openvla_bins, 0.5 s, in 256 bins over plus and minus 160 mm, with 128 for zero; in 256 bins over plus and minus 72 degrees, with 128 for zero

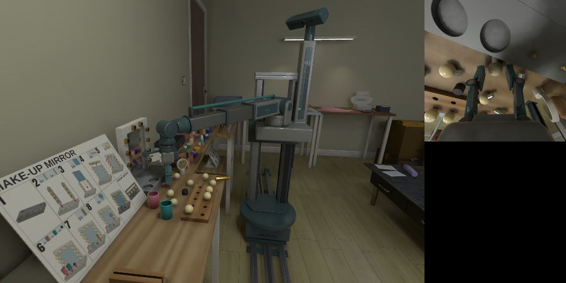R -199 165 1011, -4 96 28, -27 -28 92, 40. Base. Camera 492, 1 -96 -29

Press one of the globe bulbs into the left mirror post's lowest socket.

128 133 130 128 128 128 0 128 128 128
